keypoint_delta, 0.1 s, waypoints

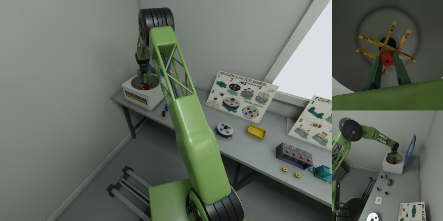R -177 658 948, 0 100 0, -99 0 -14, 29. Base. Head -12 46. Camera 794, 0 72 69, 100 0 0

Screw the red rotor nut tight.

R501499500488501498510501502 B500500500 E501499
